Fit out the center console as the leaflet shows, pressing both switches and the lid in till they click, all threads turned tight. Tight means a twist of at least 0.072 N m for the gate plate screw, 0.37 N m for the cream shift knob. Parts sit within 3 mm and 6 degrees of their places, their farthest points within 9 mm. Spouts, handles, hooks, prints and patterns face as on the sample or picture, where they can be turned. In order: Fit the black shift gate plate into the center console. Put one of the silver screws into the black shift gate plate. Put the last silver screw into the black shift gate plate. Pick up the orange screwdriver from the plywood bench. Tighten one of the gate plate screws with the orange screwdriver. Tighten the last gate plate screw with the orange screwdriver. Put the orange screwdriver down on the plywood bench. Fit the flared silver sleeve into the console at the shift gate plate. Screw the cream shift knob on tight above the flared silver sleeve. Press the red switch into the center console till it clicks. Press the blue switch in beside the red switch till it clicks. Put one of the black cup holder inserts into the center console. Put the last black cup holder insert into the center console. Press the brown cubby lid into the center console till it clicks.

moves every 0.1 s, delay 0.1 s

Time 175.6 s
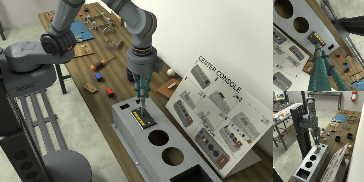C541 R507657422502600500413502452019e457558445

R500518500
R500521500
R500521500
R500519501
R500513500
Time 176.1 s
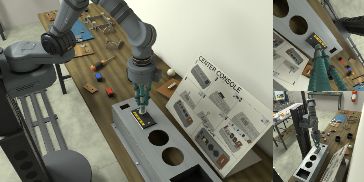C541 R507667422502600501413502452019e461561443

R500507500
hold
hold
R500501500500500500511
hold
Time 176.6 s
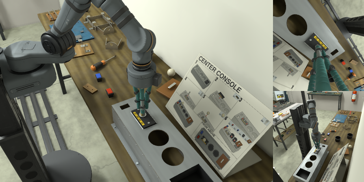C541 R507672422502600500413502452019e463563443

hold
hold
hold
hold
R500493500
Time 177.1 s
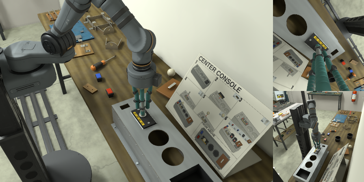C541 R507672422502600500413502452030e463563443

R500485500500499500500
R499476500500495500500
R500471500500489500530
R502479504500481500500
R504492509500475500500
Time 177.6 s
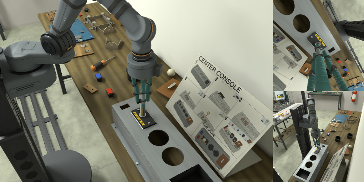C541 R507661422503600500419502441032e459559444

R507500517500472500500
R510504525500472499500
R514507533500472499500
R516509540499472499500
R518511542499474499500
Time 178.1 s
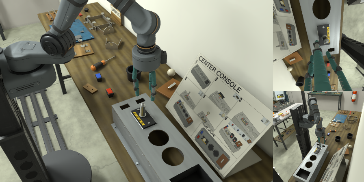C541 R512662435503600501460502408060e460559448

R517512543500475499500
R516511539500474499500
R515510534500473498500
R514509533500473498500
R513509534499472498500
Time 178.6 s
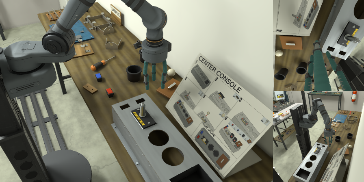C541 R520668455504600502505502400060e467563459

R514509534499472498500
R514510533499472499500
R514510533500473499500
R514510533500472498500
R514509534499472498500
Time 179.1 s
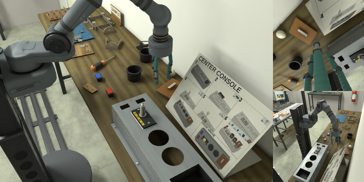C541 R528674475505600503560499420060e474568468

R514509534499472498500
R514510534499472498500
R515510533499472497500
R516510535499474497500
R516511538499475498500
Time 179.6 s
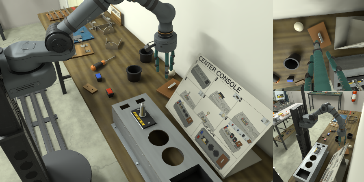C541 R536679494507600503593495463060e480576478

R517513543499474498500
R518514543499474498500
R516513538499473498500
R513512531499472497500
R510510522499472497500
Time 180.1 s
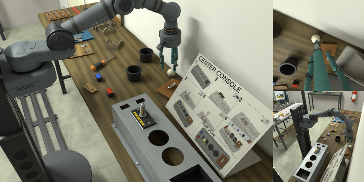C541 R544686516507600504599493513060e486592491

R507509515499475497500
R505507507499481497500
R502505503499488498500
R501502500500494499500
hold
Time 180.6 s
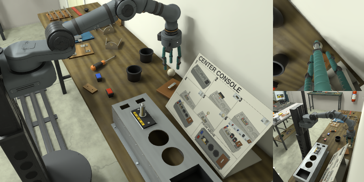C541 R547690522509599505587490547060e488600496

hold
hold
R501504501
R501508502499501500500
R501511502
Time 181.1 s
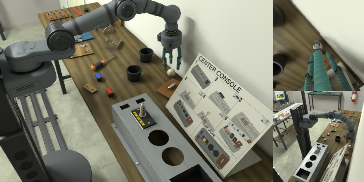C541 R547691522509599505587489548060e488601495

R501512501
R501512500
R501513501
R502513501
R501513501
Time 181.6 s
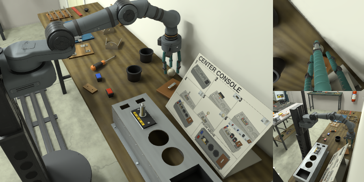C541 R547698523509599504588490547060e489606497

R501510501
R501507501501500500473
R501504500
R501502500500500500500
R500501500
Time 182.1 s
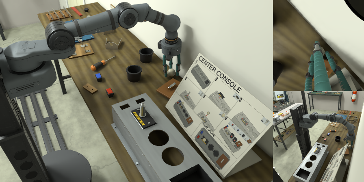C541 R548703523509599505588490547051e490610497

hold
hold
R500494500
R498487500500499500500
R489479499500493500500
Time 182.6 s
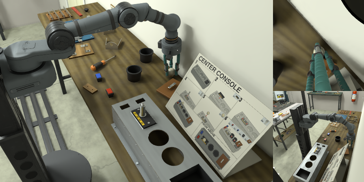C541 R548701523509599505587490547041e490609497

R477474497499488501500
R466472495499488501500
R458472494500491501500
R454473494500492501500
R454473494499492502500
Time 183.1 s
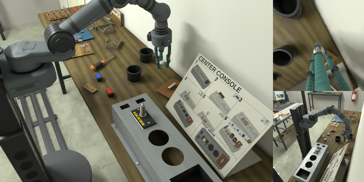C541 R532687521509599506577489563041e482586493

R454474494499492502500
R454474494499491502500
R454474494499490502500
R455474494499489502500
R458476495500490502500
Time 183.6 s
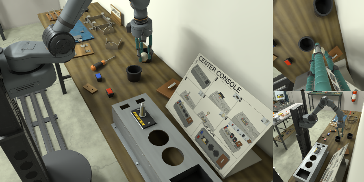C541 R507672517507599507565490575041e464565487

R463479495500491502500
R474485496499494502500
R484491498499496501500
R493496500
R498499501
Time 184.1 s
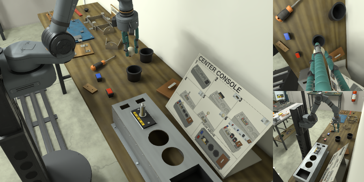C541 R492663515506600507555491583041e450556480

R500500501500500501500
R500500500
hold
B500499500
B500495500
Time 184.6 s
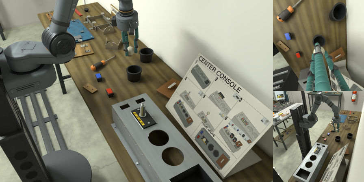C541 R492663515505600507555491583041e450555480

B500487500
B500478500
B499468500
B499460500
B500453500
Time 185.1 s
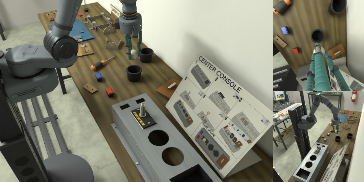C541 R497663505505600507555492583041e454555472

B500447500
B500441500
B499437500
B499434500
B500433500
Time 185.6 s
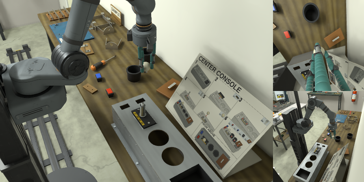C541 R512663477505600507555491583041e468555446

B499432500
B499433500
B500435500
B500439500
B499443500
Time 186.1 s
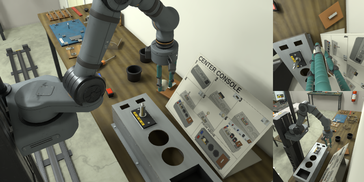C541 R530663444505600507555491583041e486555413

B499448500
B500454501
B500463500
B500470500
R499500502 B500479500
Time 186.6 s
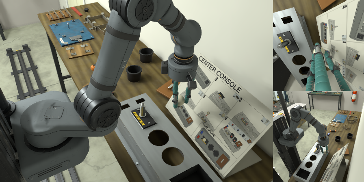C541 R542663422505600508555491583041e499555389

B499488500
hold
hold
hold
hold
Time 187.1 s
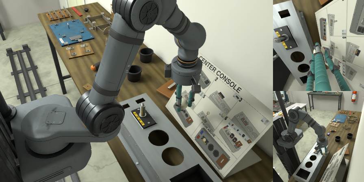C541 R544663419505600507555491583041e502555384

hold
hold
hold
R495499501500498500500
R489497501500495500500
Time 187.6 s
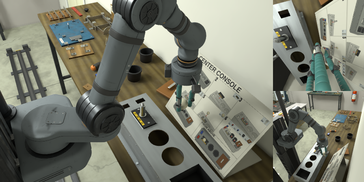C541 R544663418505600507555491583041e502555384

R479493502500492500500
R469490503500489500500
R461488504500487500500
R457487505500487501500
R455488505500486501500
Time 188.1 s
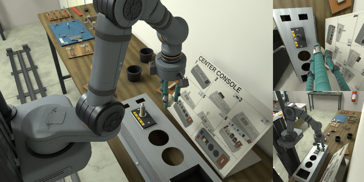C541 R528658420505600509538490592041e492551380

R456490505500485501500
R461493504500483501500
R469497503500481502500
R482501502501485502500
R494504501501491501500
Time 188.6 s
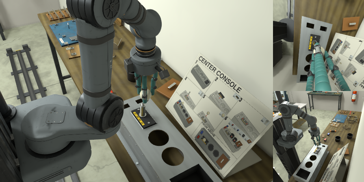C541 R508654422501600510508490599041e480549373

R499503500
R500501500500499500500
hold
hold
R499503499
R497506499
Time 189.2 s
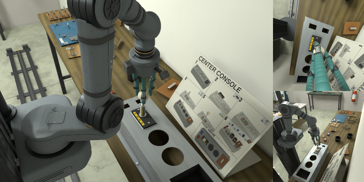C541 R507656422500599510502490599041e480549373

R497506499
R499505499
R500505500
R500505500
R500505500
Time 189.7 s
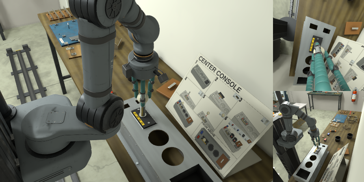C541 R506659421500599510502490599041e481549374

R500505500
hold
R500502501500500500490
hold
hold
